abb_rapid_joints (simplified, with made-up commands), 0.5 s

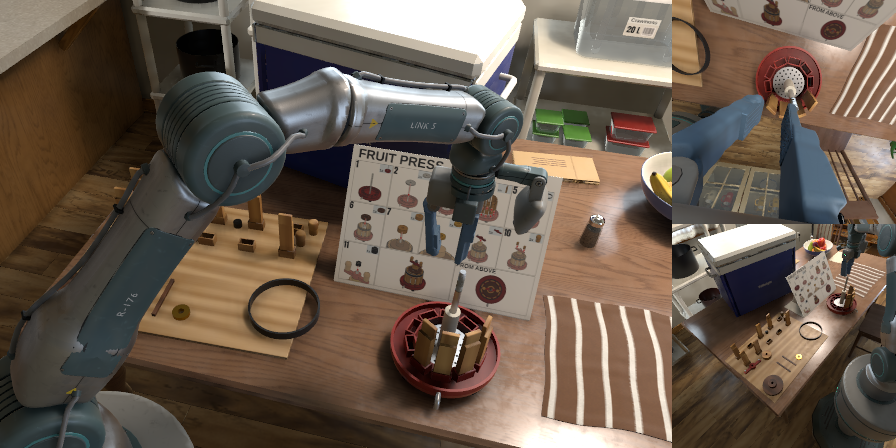R joints 56 34 74 -1 71 138, 379 -530 1048, -1 -1 -100, -24 -97 1, 27. Torso joints 143. Base. Camera -299 -365 1706, 74 4 -67, 7 -100 2
MoveAbsJ [56.3,34.5,74.2,-0.8,71.1,137.6], v10, fine, tool0;
g_MoveTo 26.7;
Set_torso [142.5];
Set_base [0.0,0.0,0.0];

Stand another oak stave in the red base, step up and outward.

MoveAbsJ [43.6,26.2,89.4,-0.5,64.8,128.7], v300, fine, tool0;
Set_base [-0.2,-0.1,0.0];
